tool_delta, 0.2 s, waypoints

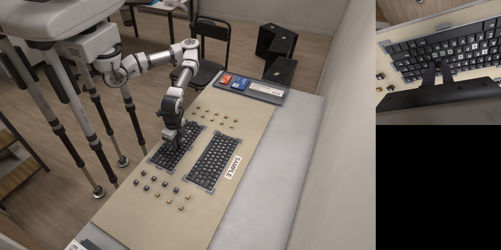R -90 768 646, 0 100 0, 51 0 86, 17. Base. Camera 807, -4 71 70, 100 5 0

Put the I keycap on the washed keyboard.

R501501502500500500498 B500500500
